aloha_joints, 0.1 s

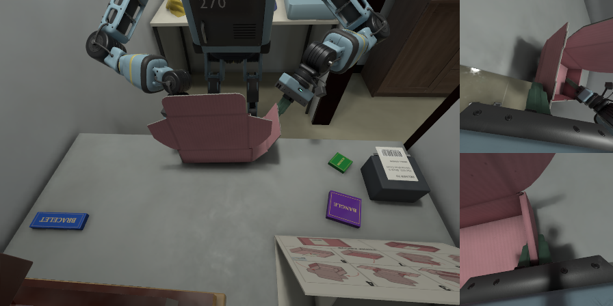R joints 69 33 -76 105 28 -76 69, 508 -125 801, 48 5 -87, 5 -100 -3, 9. L joints 38 52 -36 124 55 -56 61, 441 175 880, 43 -54 -72, 5 -78 62, 0. Torso joints 459. Base. Camera 980 89 1390, -60 -8 -80, -8 100 -4
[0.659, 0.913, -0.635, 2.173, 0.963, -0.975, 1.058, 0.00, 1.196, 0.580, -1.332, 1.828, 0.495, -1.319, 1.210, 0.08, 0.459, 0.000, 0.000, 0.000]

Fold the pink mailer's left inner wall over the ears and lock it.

[0.817, 0.798, -0.701, 2.117, 0.988, -1.145, 1.068, 0.14, 1.187, 0.579, -1.343, 1.818, 0.473, -1.298, 1.207, 0.00, 0.459, 0.000, 0.000, 0.000]
